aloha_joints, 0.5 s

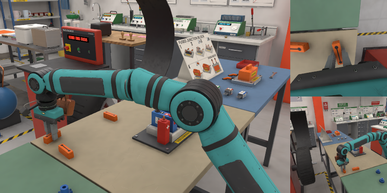R joints -28 32 64 0 84 93, 867 424 17, 0 0 -100, 91 42 0, 19. Camera -43 648 528, 75 -55 -37, -59 -81 0
[-0.484, 0.564, 1.109, 0.000, 1.461, 1.618, 0.18]

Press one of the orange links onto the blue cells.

[-0.460, 0.502, 1.111, -0.001, 1.522, 1.612, 0.00]
